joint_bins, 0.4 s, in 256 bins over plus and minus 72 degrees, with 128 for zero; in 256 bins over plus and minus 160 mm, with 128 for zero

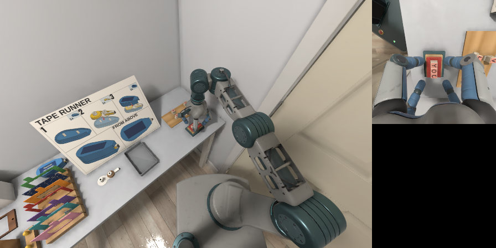R joints 108 -130 69 22 -66 90 95, 446 92 70, 0 1 -100, 99 -12 0, 70, tips 0 -44 158, 45 0 158, 0 45 158, -45 0 158. Torso joints 523. Base. Camera 12 160 683, 57 -3 -82, -4 -100 0

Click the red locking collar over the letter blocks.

116 137 107 149 135 128 124 109 128 128 128 128 128 128 128 128 128 128 128 128 128 128 128 128
